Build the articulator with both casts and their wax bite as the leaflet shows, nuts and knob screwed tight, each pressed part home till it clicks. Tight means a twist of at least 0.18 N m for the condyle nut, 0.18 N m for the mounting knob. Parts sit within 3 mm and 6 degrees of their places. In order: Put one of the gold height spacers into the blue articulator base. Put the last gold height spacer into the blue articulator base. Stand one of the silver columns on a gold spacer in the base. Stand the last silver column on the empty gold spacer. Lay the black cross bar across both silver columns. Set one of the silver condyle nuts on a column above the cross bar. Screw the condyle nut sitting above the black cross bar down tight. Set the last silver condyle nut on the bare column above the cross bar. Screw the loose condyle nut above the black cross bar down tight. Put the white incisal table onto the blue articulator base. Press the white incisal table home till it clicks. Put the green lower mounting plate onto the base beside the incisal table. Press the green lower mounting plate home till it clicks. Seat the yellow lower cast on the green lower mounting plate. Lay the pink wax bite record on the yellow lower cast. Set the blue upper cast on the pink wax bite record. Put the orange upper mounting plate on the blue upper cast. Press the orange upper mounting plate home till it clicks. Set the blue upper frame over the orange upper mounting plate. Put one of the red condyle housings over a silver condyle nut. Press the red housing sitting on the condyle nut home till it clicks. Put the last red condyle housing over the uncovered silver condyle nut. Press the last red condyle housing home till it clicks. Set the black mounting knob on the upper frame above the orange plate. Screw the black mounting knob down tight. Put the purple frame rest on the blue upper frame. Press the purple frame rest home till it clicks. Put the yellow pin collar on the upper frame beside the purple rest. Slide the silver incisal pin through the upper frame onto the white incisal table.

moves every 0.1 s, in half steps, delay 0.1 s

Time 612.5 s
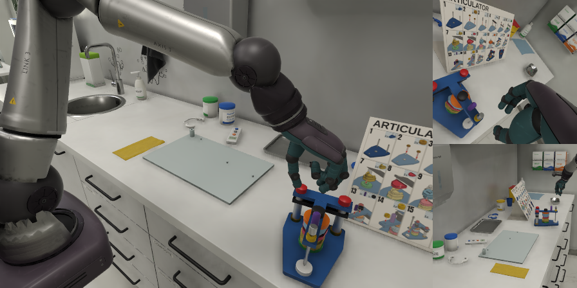C528 R540567350500600500599500488028t515525624i524568625m506568626r490541566l479539559e433490378

hold
hold
hold
hold
hold
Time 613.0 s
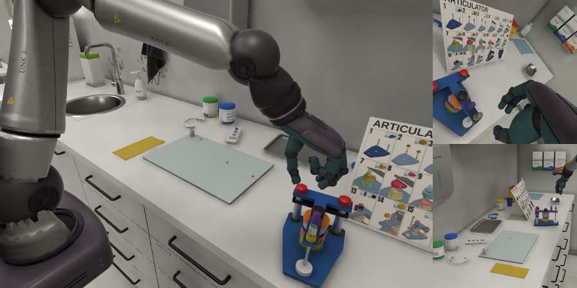C528 R540566350500600500599500487028t515525624i524568625m506568626r490541566l479539559e433490378

hold
hold
hold
hold
hold
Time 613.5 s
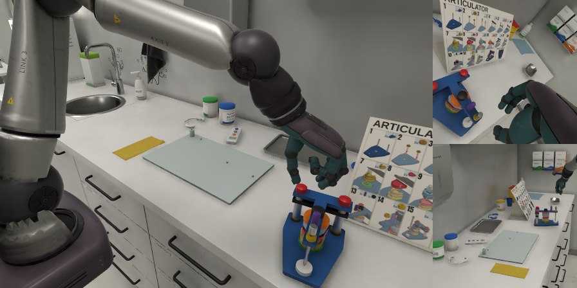C528 R540566350500600500599500487028t515525624i524568625m506568626r490541566l479539559e433490378

done
